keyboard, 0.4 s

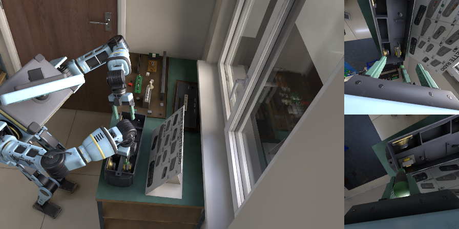R -62 1240 802, 1 100 0, 21 0 98, 29. L -88 1172 993, 24 88 -42, 90 -36 -24, 80. Base. Camera 1461, 10 75 66, 99 -13 0

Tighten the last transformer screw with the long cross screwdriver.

R> f2 q11 x29
